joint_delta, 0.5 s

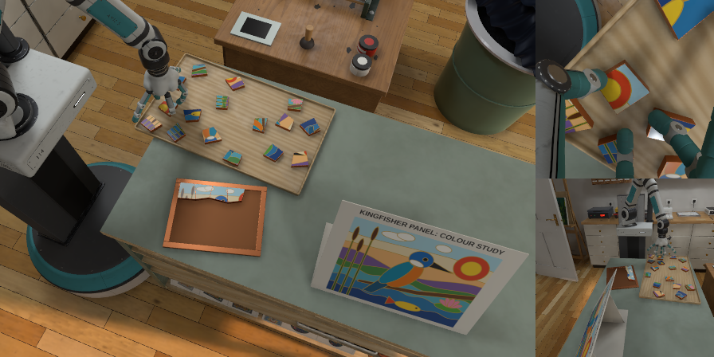R joints -48 22 129 0 28 57, 323 299 50, 0 0 -100, 99 -16 0, 55, tips 0 -39 147, 112 -36 129, 19 27 147, -20 28 147, -112 -36 129. Torso joints 683. Base. Camera 847 -332 1113, -12 42 -90, 94 35 4

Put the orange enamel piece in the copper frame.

R500531498501470500501t500500500i500500500m500500500r500500500 B500500500
